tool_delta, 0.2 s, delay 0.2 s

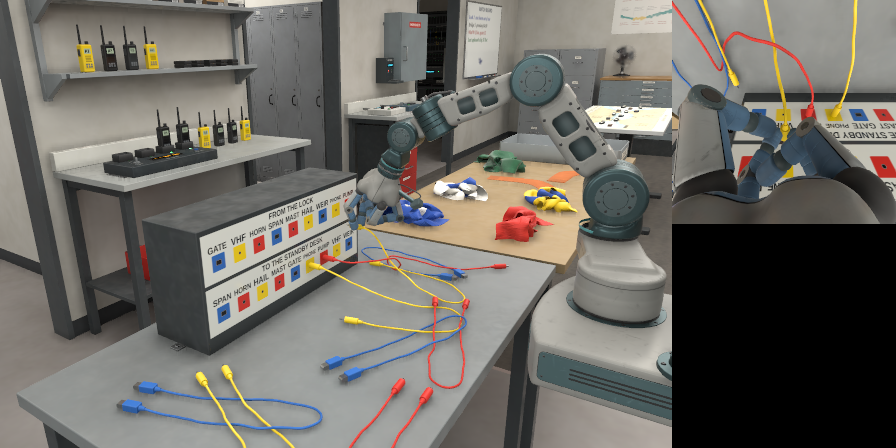R 57 415 1238, -37 90 25, -92 -31 -23, 25, tips 0 -25 127, -23 0 99, 0 19 156, -16 0 156. Base. Camera 571, -1 31 95, 100 2 0

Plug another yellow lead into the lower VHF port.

R509487542498501496485i500500500m500480489r517500490 B500500500
